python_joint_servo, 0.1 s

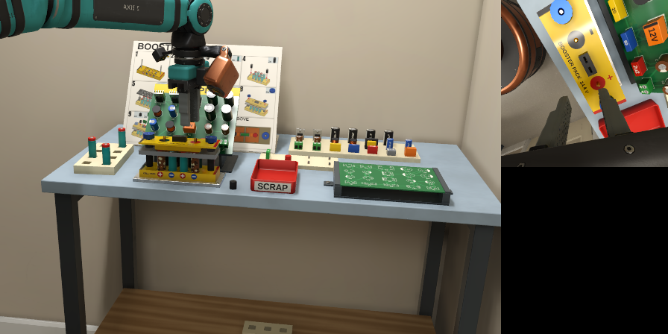R joints 29 -4 100 -1 84 75, 545 -273 1000, 0 -1 -100, 97 -25 0, 36. Camera -696 -525 1312, 94 9 -32, 10 -99 3
arm.servo_j([0.510, -0.071, 1.743, -0.011, 1.464, 1.316])
arm.gripper.move(0.036)

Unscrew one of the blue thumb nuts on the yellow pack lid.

arm.servo_j([0.394, -0.097, 1.737, -0.002, 1.496, 1.578])
